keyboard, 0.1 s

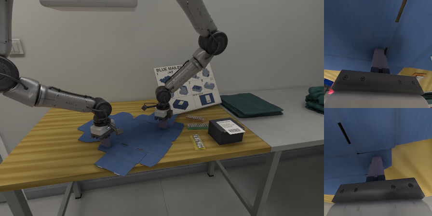R -253 462 672, 0 100 0, -42 0 -91, 0. L 3 463 833, 0 100 0, 42 0 91, 0. Base. Camera 480, 0 40 92, 100 1 0

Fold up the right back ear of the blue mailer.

R> f2 L> f3
